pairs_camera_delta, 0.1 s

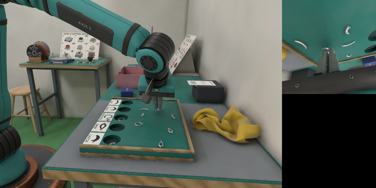R 60 39 672, 10 66 75, -98 -7 19, 4. Camera 303, 1 -95 -32

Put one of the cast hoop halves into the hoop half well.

position x=-5 y=-9 z=-2 rotation rx=+0.0 ry=+0.0 rz=+0.0 grip=+2
